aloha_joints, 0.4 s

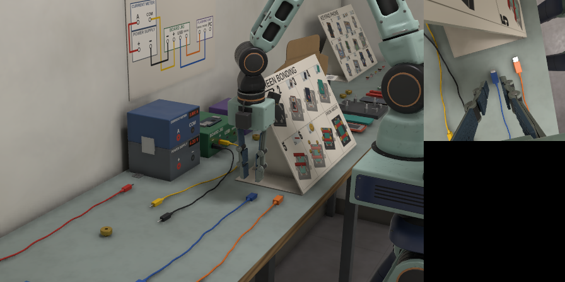R joints 9 22 26 131 -26 32 128, 371 67 75, 0 -8 -100, -100 1 0, 28. Torso joints 394. Base. Camera -245 1341 659, 47 -82 -34, -87 -50 0
[0.152, 0.383, 0.449, 2.295, -0.452, 0.566, 2.238, 0.20, 0.394, 0.000, 0.000, 0.000]

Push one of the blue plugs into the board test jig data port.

[0.085, 0.453, 0.378, 2.310, -0.524, 0.481, 2.325, 0.20, 0.394, 0.000, 0.000, 0.000]
